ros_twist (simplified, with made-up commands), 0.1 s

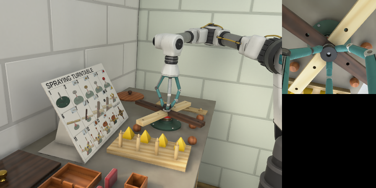R 462 -218 895, 0 0 -100, -91 41 0, 30, tips 0 -21 198, 18 10 199, -18 11 199. Base. Camera 425 806 1270, 15 -94 -30, -98 -18 5

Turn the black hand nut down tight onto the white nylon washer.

twist: {linear: {x: 0.000, y: 0.005, z: -0.002}, angular: {x: -0.01, y: -0.01, z: -2.06}}
gripper: {position: 0.015}
thumb: {thumb_x: 0.000, thumb_y: 0.000, thumb_z: 0.000}
index: {index_x: 0.000, index_y: 0.000, index_z: 0.000}
middle: {middle_x: 0.000, middle_y: 0.000, middle_z: 0.000}
cmd_vel: {linear: {x: 0.000, y: 0.000}, angular: {z: 0.00}}
